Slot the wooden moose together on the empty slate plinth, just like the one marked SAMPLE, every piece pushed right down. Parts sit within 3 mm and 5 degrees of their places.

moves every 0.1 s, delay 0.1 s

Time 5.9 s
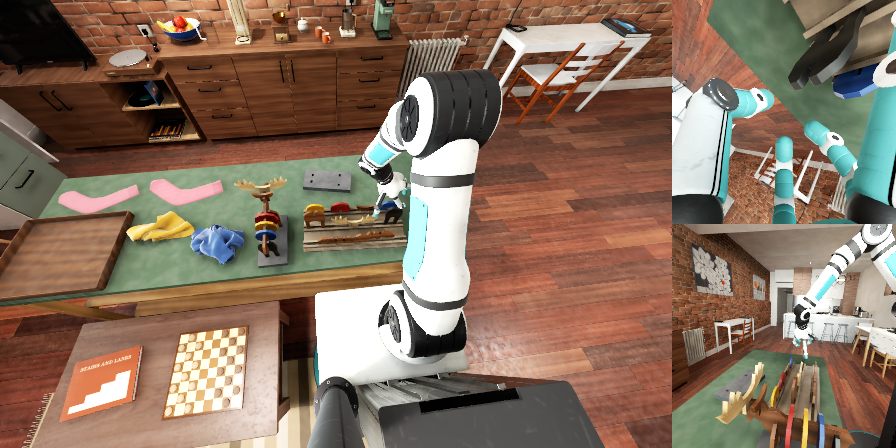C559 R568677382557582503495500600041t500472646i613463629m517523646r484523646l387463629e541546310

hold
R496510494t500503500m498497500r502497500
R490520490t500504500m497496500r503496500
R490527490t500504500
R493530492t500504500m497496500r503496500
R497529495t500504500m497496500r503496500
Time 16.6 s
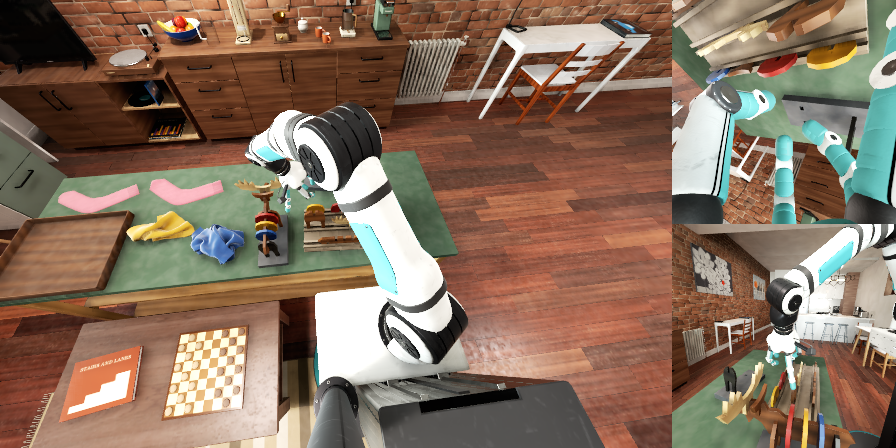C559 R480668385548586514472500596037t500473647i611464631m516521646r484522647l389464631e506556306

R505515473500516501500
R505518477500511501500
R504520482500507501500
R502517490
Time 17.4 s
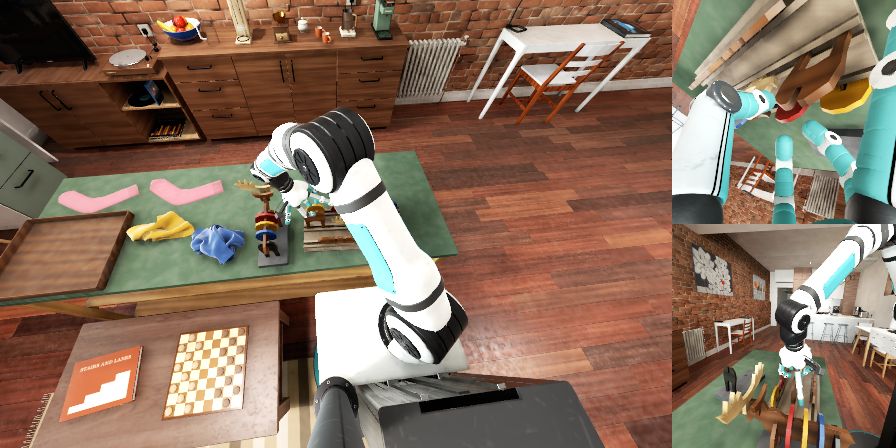C559 R481679373549587503494500600037t500473647i611464631m516521646r484522647l389464631e504558307

hold
R501501498t500502500i501499498m499499500r501498500l498499498
R502508499t500505500m497496500r503496500
R502517499t500505500r503496500
R502523499t500505500m497496500r503496500
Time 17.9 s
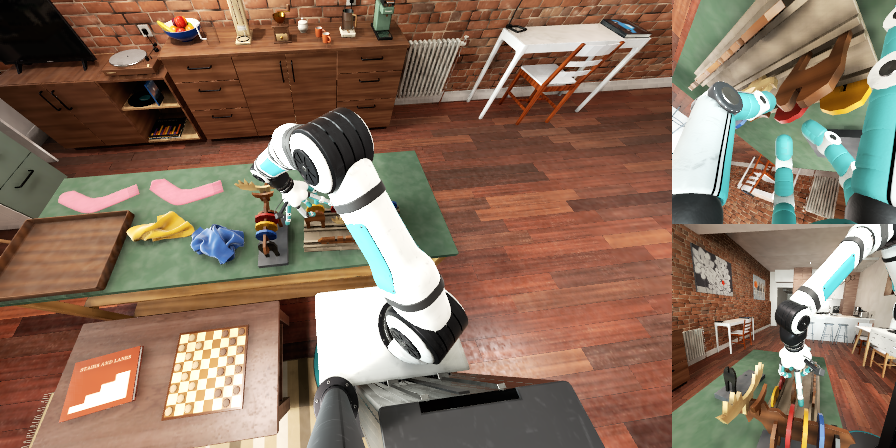C559 R481681373549587502494500600034t500475647i610464632m515521647r485520647l388464630e503559308

R501525499t500505500m497496500r503496500
R501525499t500505500i504499496m497496500r503496500
R501521498t500505500m497496500r503495500
R502515498t500506500m497496500r503495500
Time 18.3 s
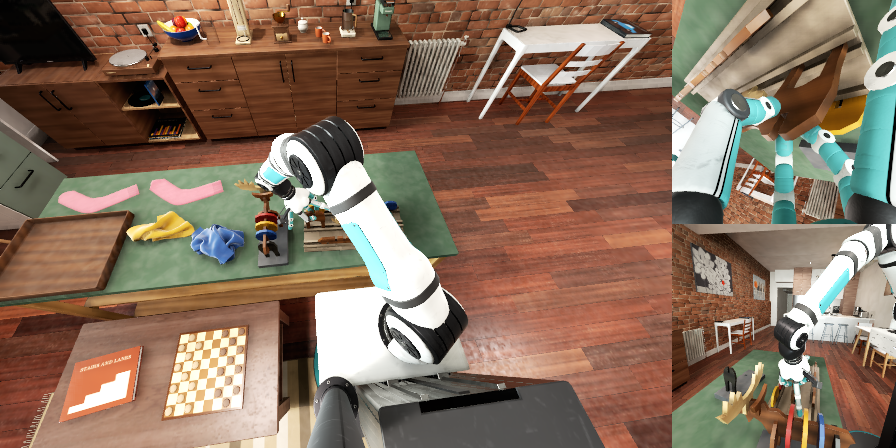C559 R481690373549587502494501600024t500481647i609464633m512516647r488516647l388463630e500564311

R501510498t500505500m497496500r504495500
R501505499t500506500m497495500r504495500
Rt500506500m497495500r504495500
Rt500502499m499498499r501498499
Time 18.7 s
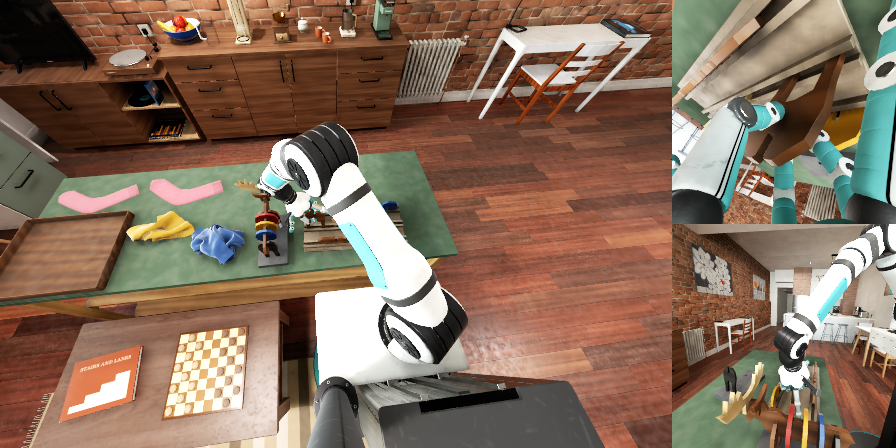C559 R482696373549587502494500600011t500487647i609464633m508512647r492511648l388463630e499567313

Rt500510493i503499497m495492494r506491493l501500501
Rt500519486i500501500m490486488r511484487l504501503
R501499498t500526481i497501503m486481484r514480483l507502506
R501495498t500525482i495502504m487483486r513481485
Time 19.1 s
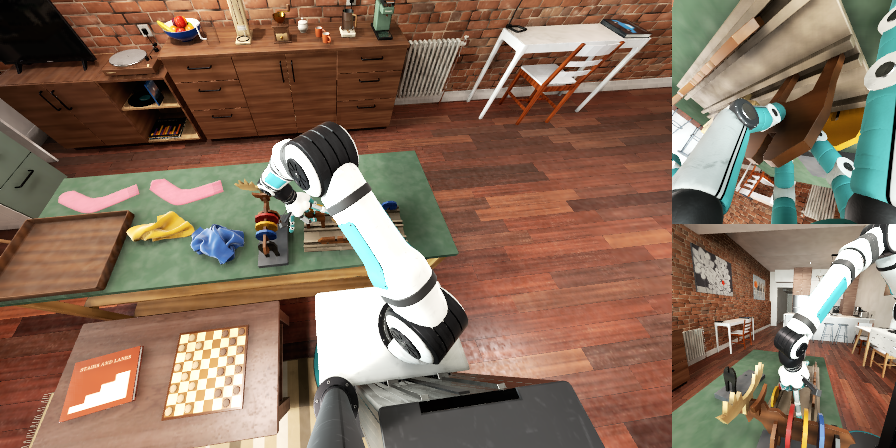C559 R482696373549587502494500600007t500489647i608465634m507510646r494510647l389464631e499567313

R501489498t500524483i495501503m488483486l506502505
R501480499i496501503r512481485l506502505
R502470501499499500500i494502504l506502505
R504464507498495500500i494502504l505502504
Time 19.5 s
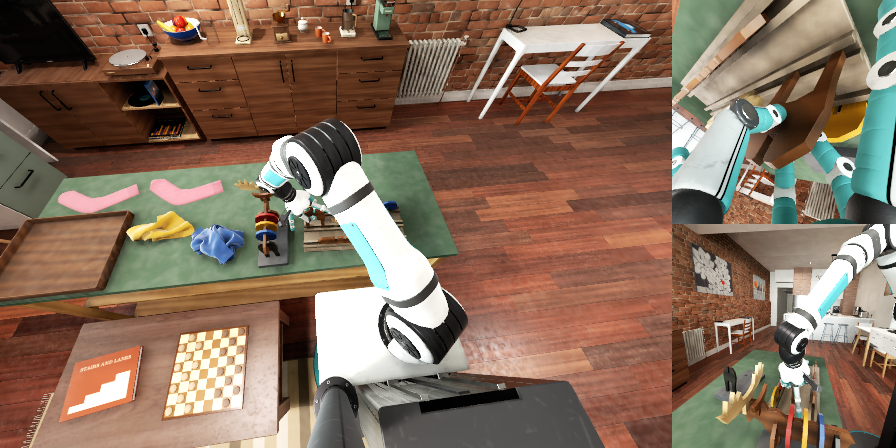C559 R482692373549587503494500600006t500490646i602467638m507510646r494510646l396466637e501564311

R506462514497490500500i496501502l502501502
R507470520497486499500i497501502
R508480524496484499500i497501502
R508488526496483499500
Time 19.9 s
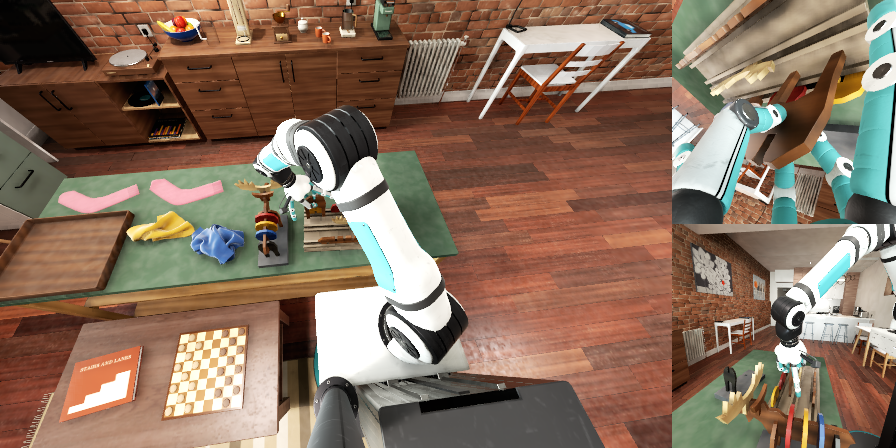C559 R483677380548587506481504598006t500490646i597468642m507510646r494510646l401468641e505558308

R509491527497483499500
R509495526497483498500
R510497527497482498500
R510500527496482498500
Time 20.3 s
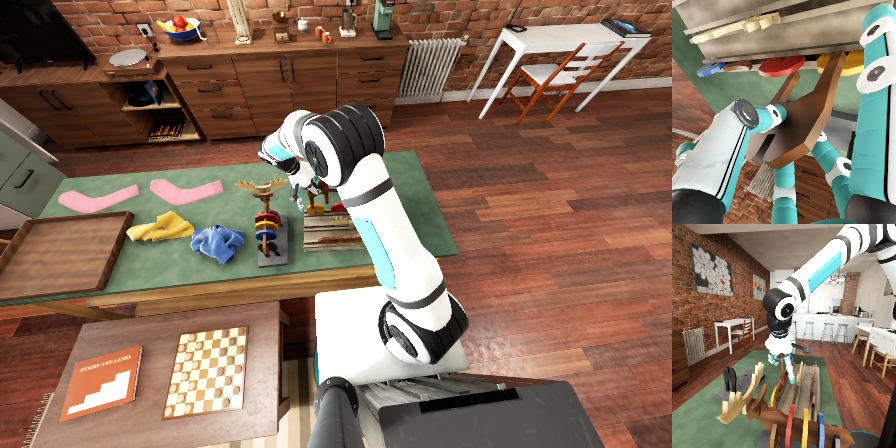C559 R487673392548587513457511589006t500490646i594469643m507510646r494510646l402468641e508558311

R509501528497483498500m489482487r511480485
R509502528497483498500
R510503527497482497500
R510504526498482497500
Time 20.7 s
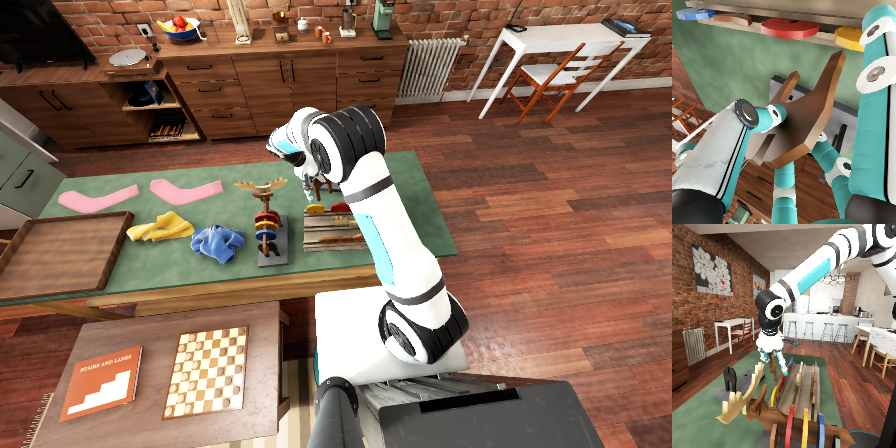C559 R490673405546587520435518574006t500490646i594469644m507510646r494509646l402468641e510561315

R510505526498483497500
R510506527498483497500
R509508526498483497500
R510509525499482497500
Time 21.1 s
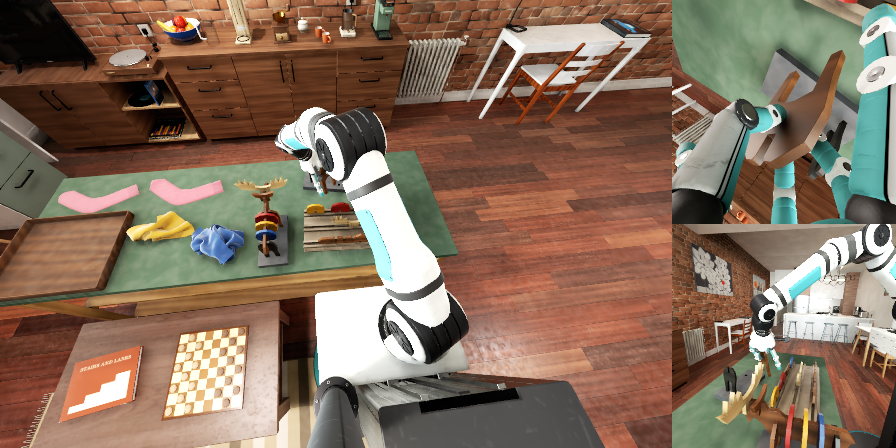C559 R494675418544585528419524554006t500490646i594469644m507509646r494509646l402468641e511565320

R510509525499482497500
R510510525499483496500
R509512525500483496500
R509515524500484496500
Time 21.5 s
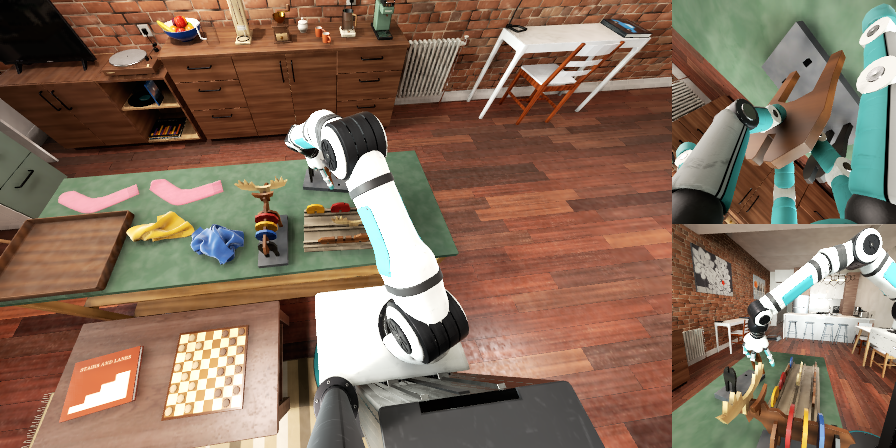C560 R498679430540584537409530530006t500490646i594469644m507509646r494509646l402468641e513570324

R509517523500486497500
R508520518500490498500
R506520512501494499500
R504516505501497500500
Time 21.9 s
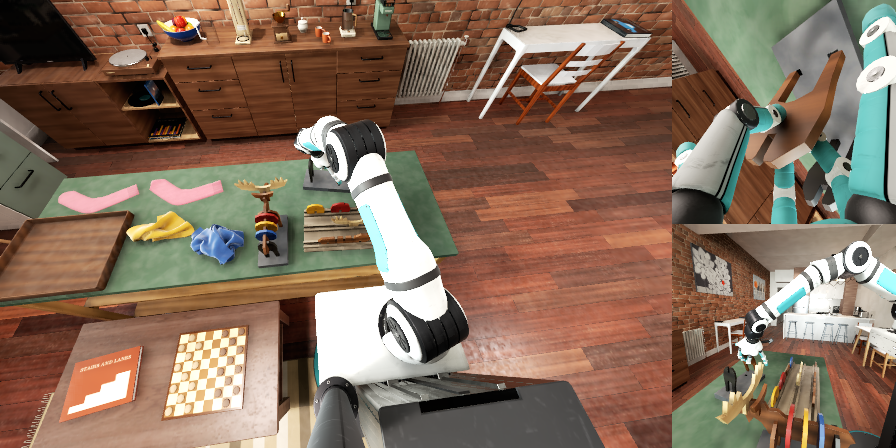C560 R500687440536583543407535511006t500490646i594469644m507510646r494509646l402468641e515577330

R502510500
R501504498r510479485
hold
hold
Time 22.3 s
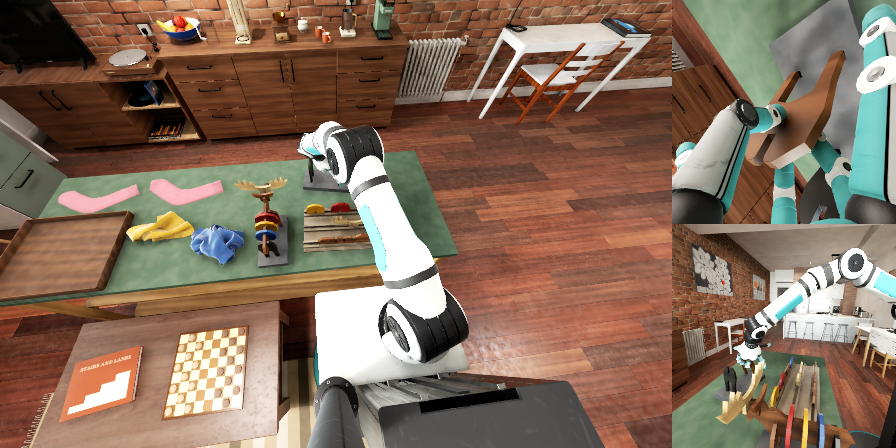C560 R501692442535583545407535508006t500490646i594469644m506509646r494509646l402468641e515581331

hold
R502498498500500498500
R502497499501499497500
R501501498
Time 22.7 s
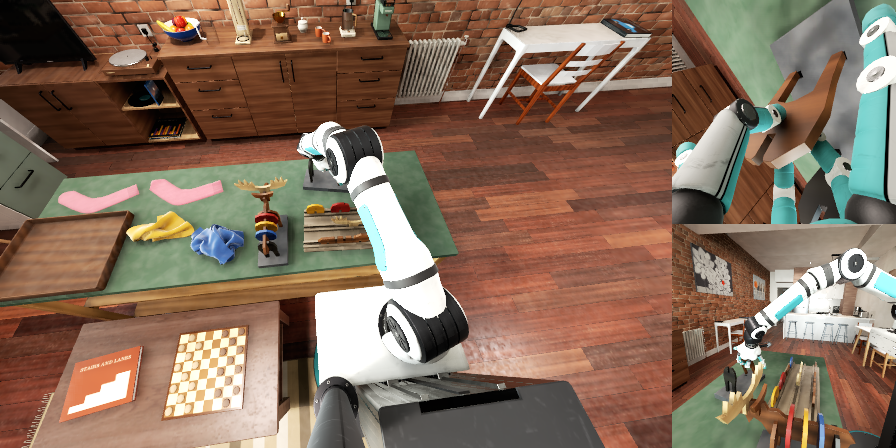C560 R501692443536582545407536508006t500490646i594469644m506509646r494509646l402468641e514581331

R502505497
R502506498m490482487
R502505498
R500503498
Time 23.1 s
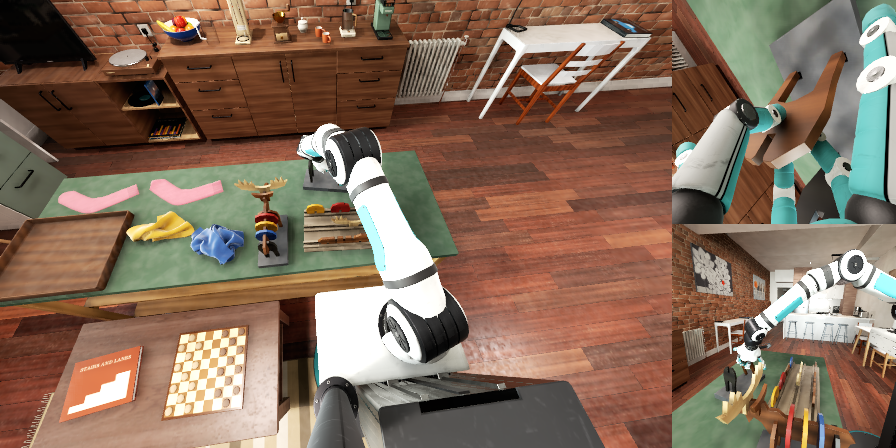C560 R501694443536581546407537508006t500490646i594469644m506509646r494509646l402468641e514582332

R498501498
R499499498500500502500
R502499498500500504500
R508498498501500509500
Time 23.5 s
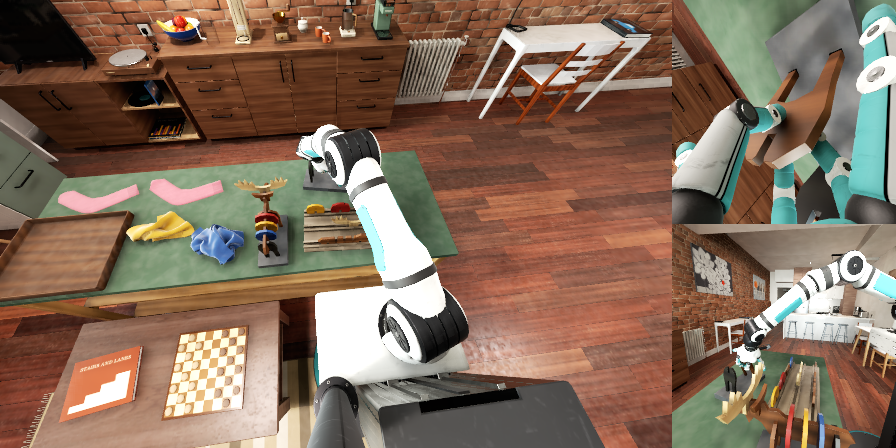C560 R500694443535582545407535508006t500490646i594469644m506509646r494509646l402468641e514583332

R513498497502500513500
R516498497502500515500
R516500496501500514500
R515502497501500512500
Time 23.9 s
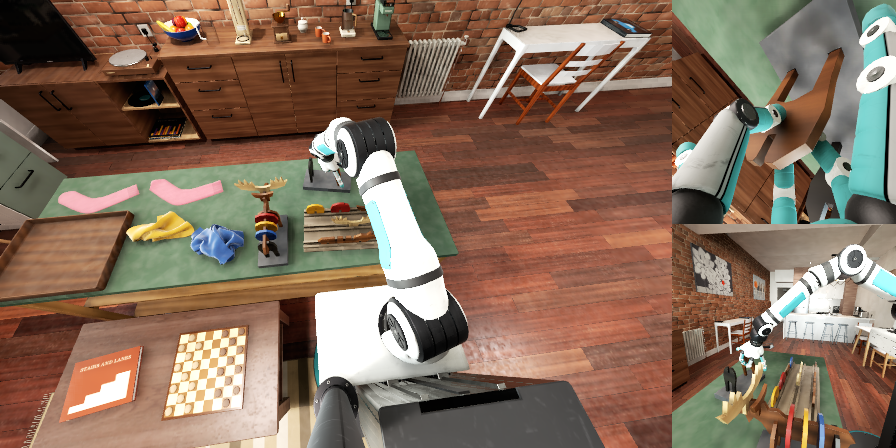C560 R504694442519586547402517508006t500490646i594469644m507509646r494509647l402468641e520576331

R514504497501501511500
R510506497501501508500
R507505497501500504500
R504504497
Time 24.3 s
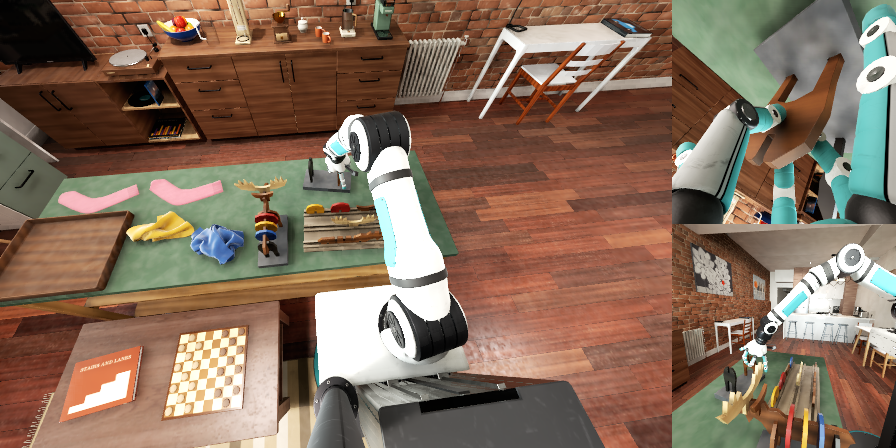C560 R508696442507587548400503509006t500490646i594469644m506509646r494509646l402468641e526573331

Rm491481487r509479485
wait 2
R501500497
Rt500519487m493486490r508484489l499500499
R501501497t500507496m498495497r503494497
R502502498t500499500m500501500r500501500l499500500
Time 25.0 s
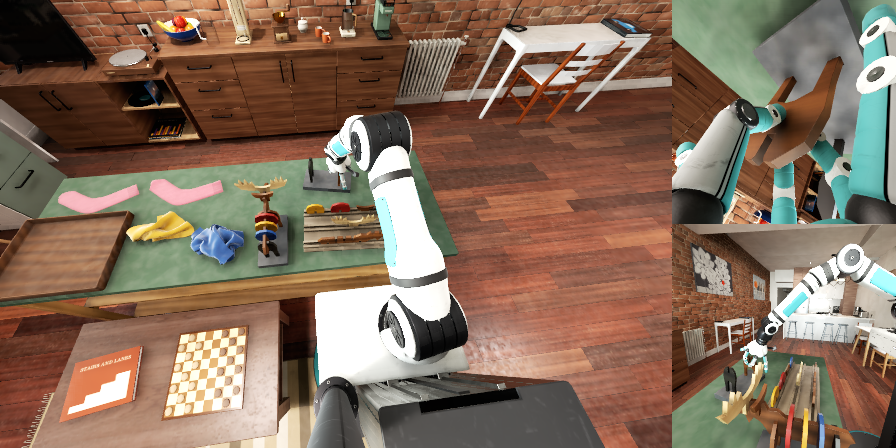C560 R509697442506587548400503508006t500489646i594469644m506509646r493509646l402468641e526573332

hold
Rm501501500r499501500
Rt500500499
Rt500498499m502502499r498502499l500499500
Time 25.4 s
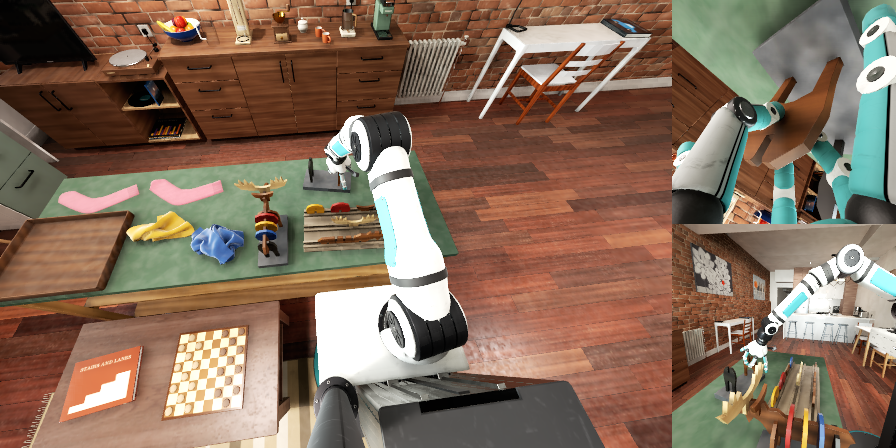C560 R509697442506587548400503508010t500487647i594469644m507511646r492511647l402469642e526573332

R501498497t500493500i506498496m505505500r496505499l495498497
R501495497t500488500i510497493m507509500r493509499l491497493
R501491497t500491500i511497493m505507501r495507500l490497492
R501488496i511497492m503504501l493498495
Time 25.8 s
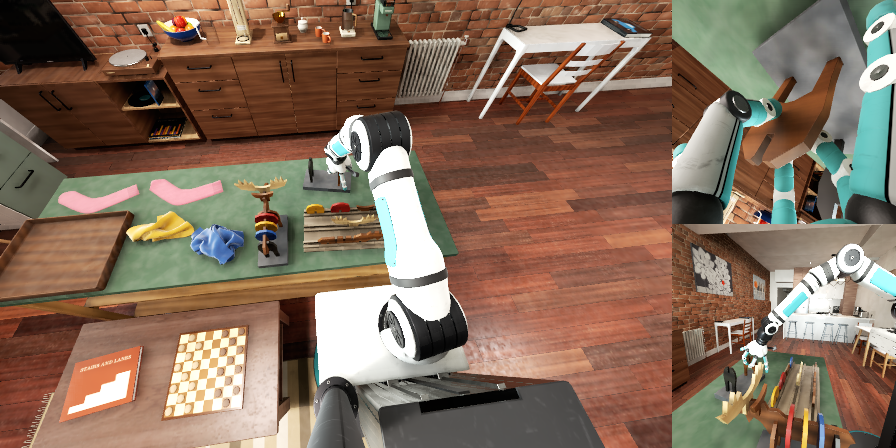C560 R509696442506587548400503508021t500481646i598468641m511515646r489515646l399467639e527573331

R501479494i510497492
R501469491l496499497
R505460488501499499500i505498496l494498495
R510457487503497498500
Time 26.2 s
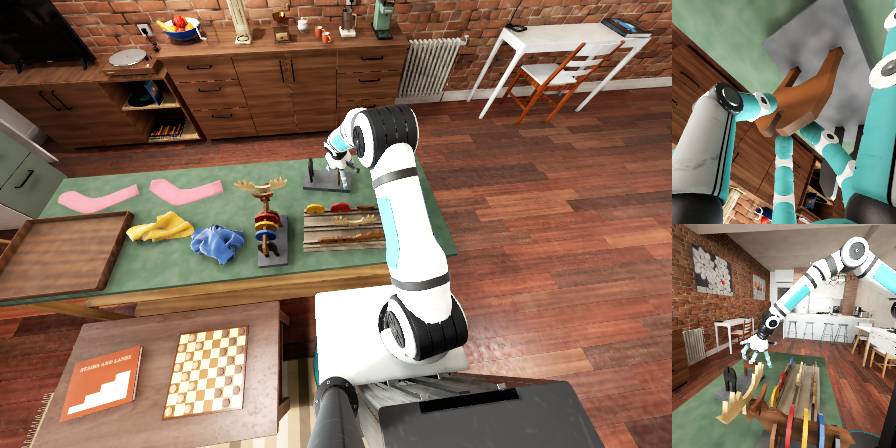C560 R509689440506587548400503508031t500476646i609465633m514519647r486519646l393465634e527566327

R516464488505492496500
R520475490506487494500
R519484492507485493500
R515488493507484492500
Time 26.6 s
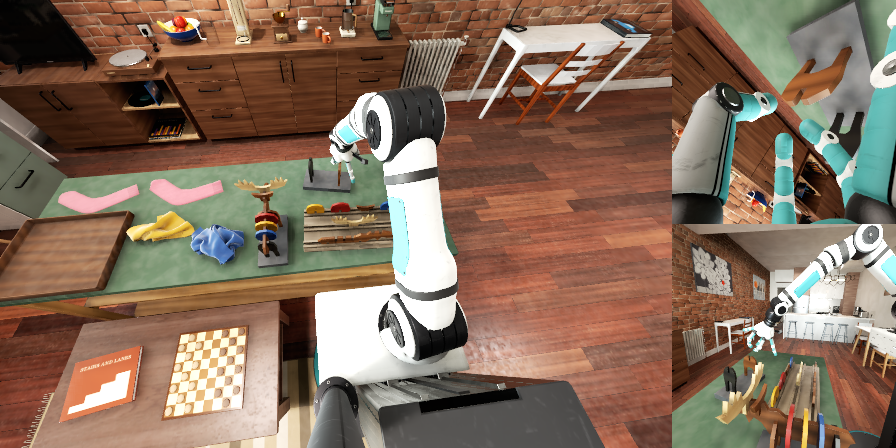C559 R514672436505584555400508497031t500476646i611464631m514519647r486519646l388464630e532554318

R512491492507484493500
R510494490506484494500
R509498486505484494500
R507501483504484494500
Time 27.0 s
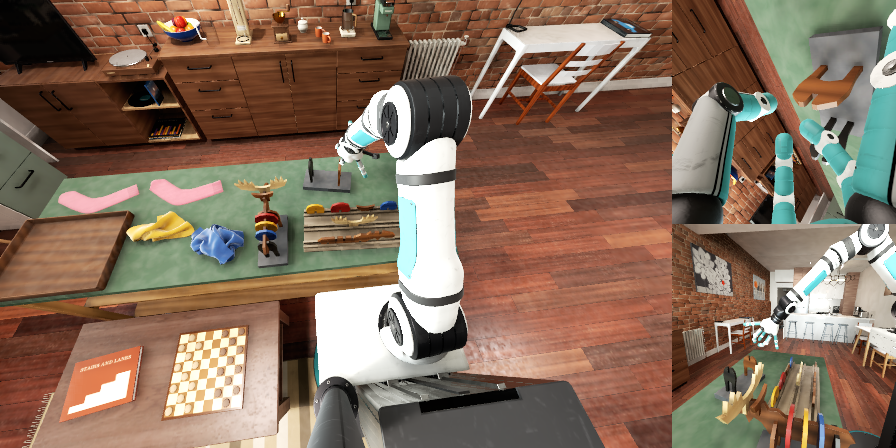C559 R519667434499578563405519474031t500476646i611464631m514519647r486519646l388463630e536549313

R505504480503485496500
R503506479502485497500
R502508478502485497500
R502510476501485497500
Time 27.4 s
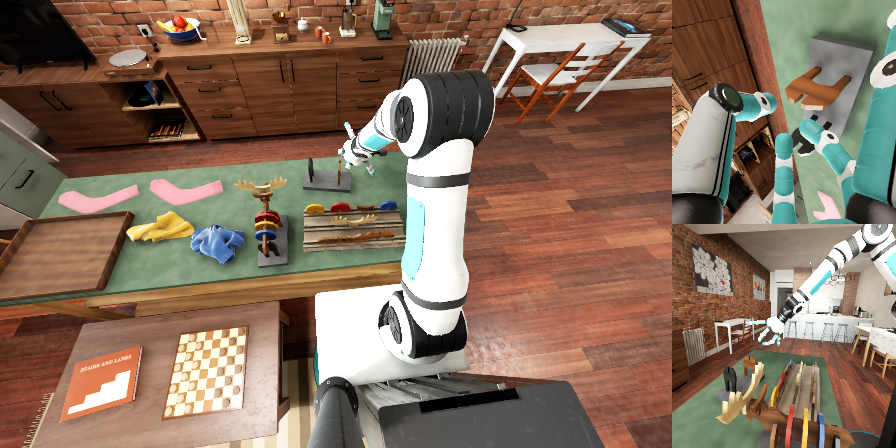C559 R521665429489576564416527453031t500476646i611464631m514519647r486519646l388463630e540546310

R502511473500485497500
R502511470499483497500
R503512467498482497500
R504514464497482498500
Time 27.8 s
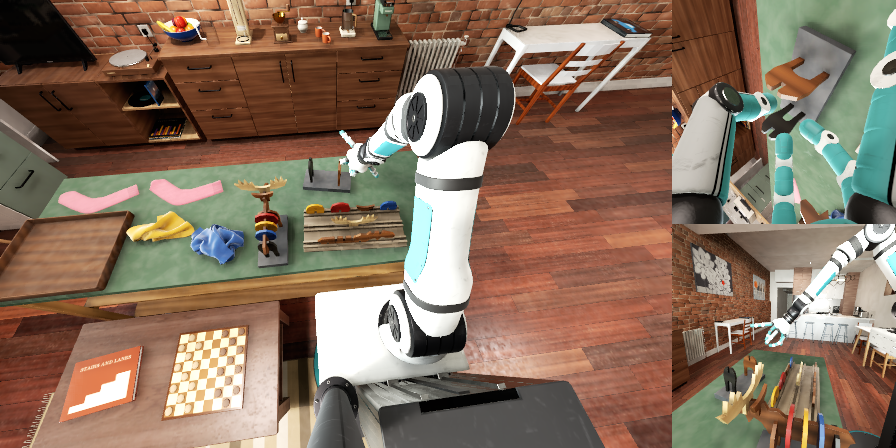C559 R522667420478576561431531435031t500476646i611464631m514519647r486519646l388463630e543543307

R504514463496481499500
R505514463496481499500
R506513462496482499500
R507513460495482500500
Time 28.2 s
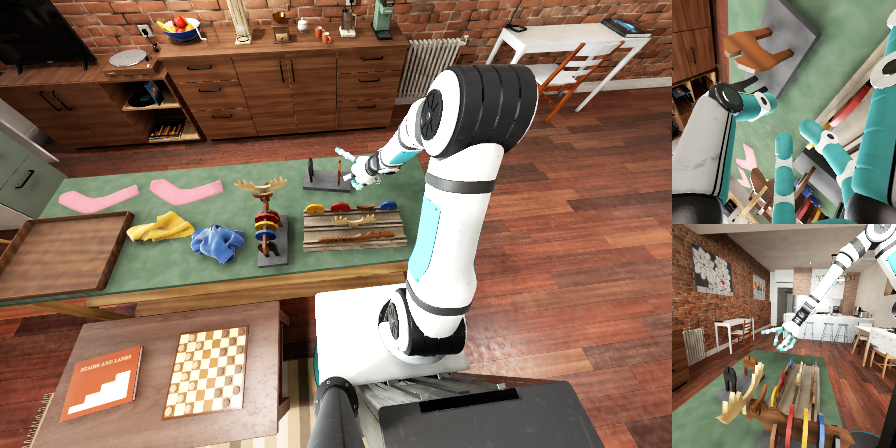C559 R523672405465580549452529417031t500476646i611464631m514519647r486519646l388463630e546542305

R507513459494482500500
R507514457494482501500
R508513456493483502500
R509514454492483502500
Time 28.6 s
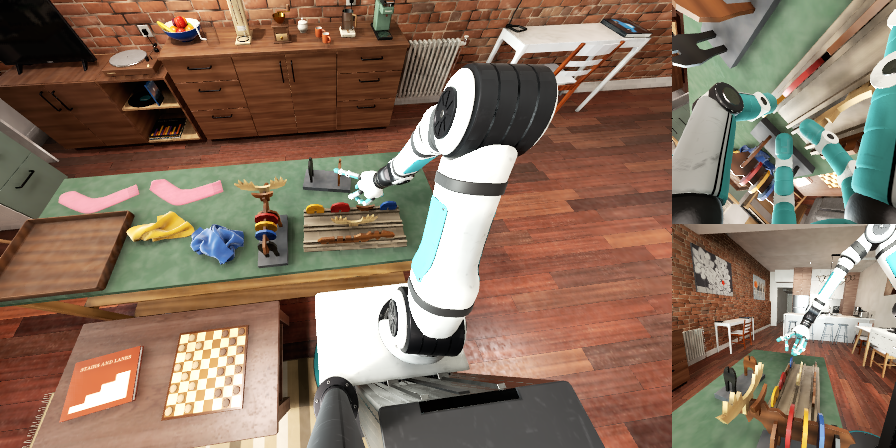C559 R525678388454583531477523405031t500476646i611464631m514519647r486519646l388463630e550541303

R509514453491484502500
R510515455491486503500
R511516458491489503500
R509518467491493503500
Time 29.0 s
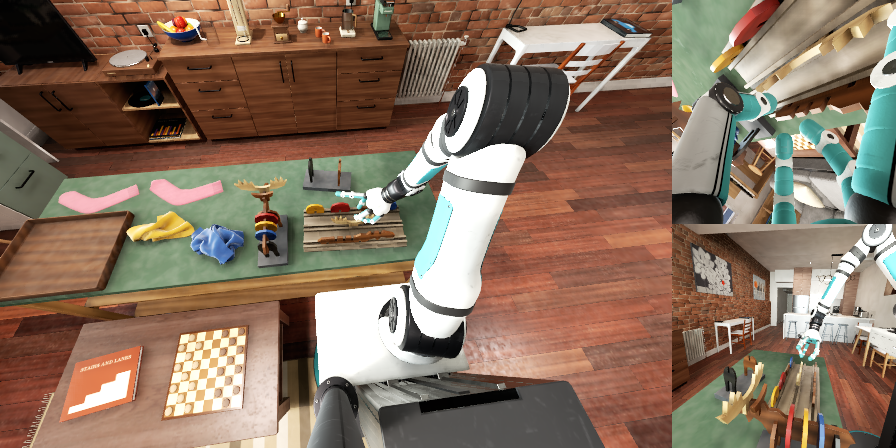C559 R528684367446584509499510401031t500476646i611464631m514519647r486519646l388463630e555542305

R506518476492496502500
R503516487495498501500
R501511495
R500506499
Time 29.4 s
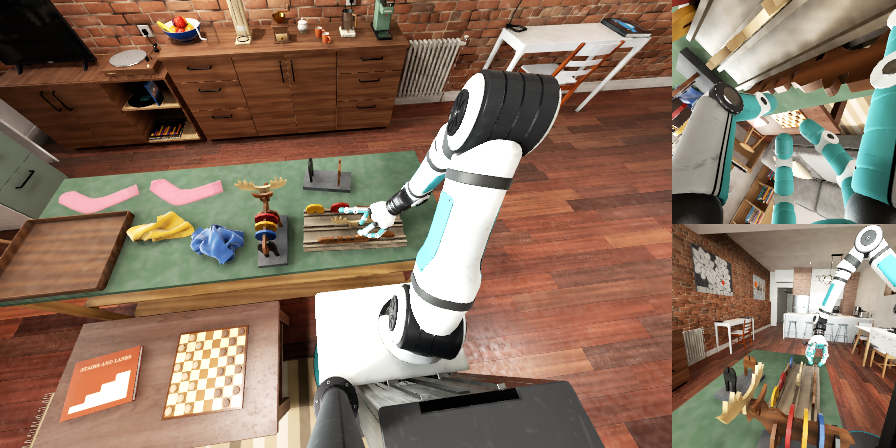C559 R531691356443582496506500400031t500476646i611464631m514519647r486519646l388463630e558546310

R500502499
hold
hold
R501509499t500502501m498497500r501498501
R501518499t500504501m497495500r502497501
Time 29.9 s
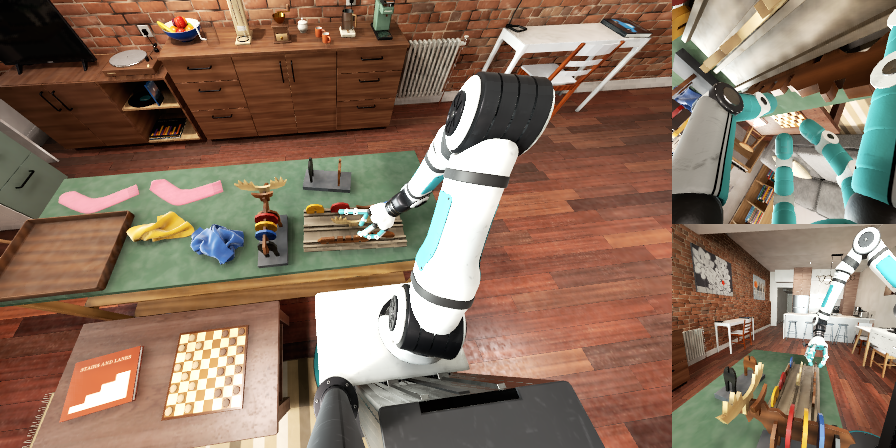C559 R531692356443582496506499400031t500476646i611464631m514519647r486519646l388463630e558547311

R501522499t500504500r503496500
R501522499t500506500m496495500r504495500
R501518499t500506500m496495500r504495500
R501513498t500505500m496495500r503495500
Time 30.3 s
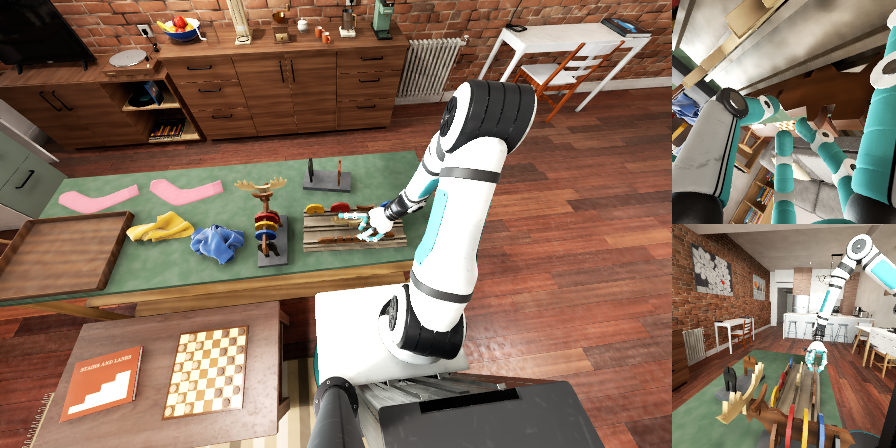C559 R531701357443582496506499400022t500480647i611464631m511515647r489516647l388463630e559553318

R501507498t500506499m496495499r504495499
R501504498t500506499m496495499r504495499
Rt500505500m496495500r503495500
Rt500501499m499498499r501499499
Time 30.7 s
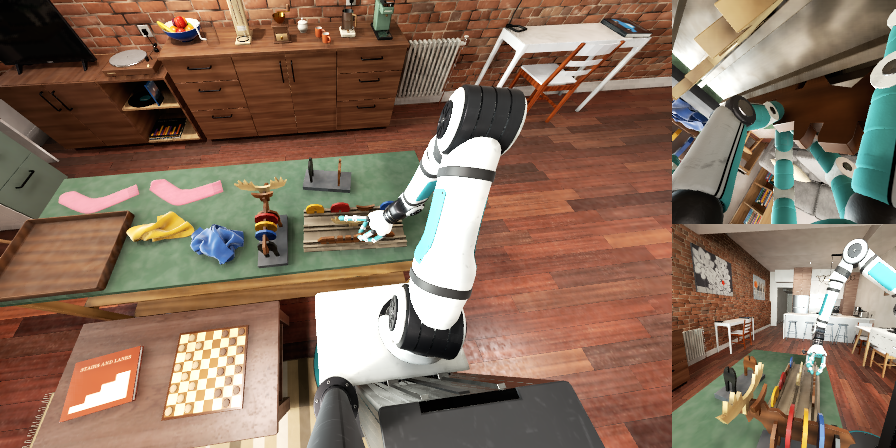C559 R531704356443582496506499400010t500487647i611464631m507510647r492511647l388463630e560556320

Rt500509494i499500500m495491494r506492494l502501501
R499500499t500519487i497501502m490485487r511486488l504501504
R500496499t500525482i494502505m486481483r514482484l506502505
R500490498t500524483i495502504r513483485l506502505
